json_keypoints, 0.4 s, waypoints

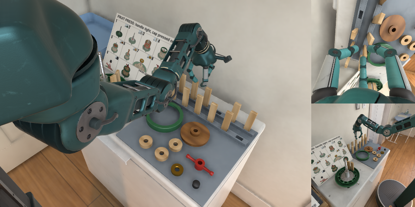R 617 278 185, 5 -6 -100, -99 -10 -4, 28, tips 0 -22 153, 19 11 152, -19 11 153. Base. Camera 79 -269 789, 36 61 -71, 87 -50 1
{"arm": {"points": [611.2, 285.6, 304.1, 640.9, 280.3, 185.5, 593.6, 275.4, 183.5], "thumb": [0.0, -22.1, 152.7], "index": [18.8, 10.9, 152.2], "middle": [-19.5, 11.2, 152.8]}, "base": [0.0, 0.0, 0.000]}

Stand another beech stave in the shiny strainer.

{"arm": {"points": [685.0, 160.9, 276.0, 724.3, 144.7, 161.4, 679.2, 153.8, 154.1], "thumb": [0.0, -21.6, 152.5], "index": [18.9, 11.0, 152.2], "middle": [-19.6, 10.8, 152.8]}}
